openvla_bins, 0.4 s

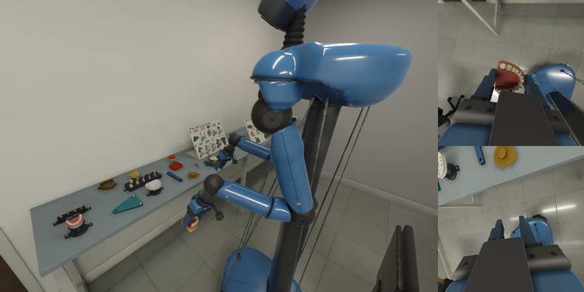R -3 139 1148, -43 77 47, 68 -7 73, 35. L -114 316 754, -42 78 45, 68 -5 73, 62. Base. Camera 1622, 1 -91 -41

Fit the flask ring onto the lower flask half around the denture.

128 128 128 128 128 128 95 128 128 128 128 128 128 155 160 145 128
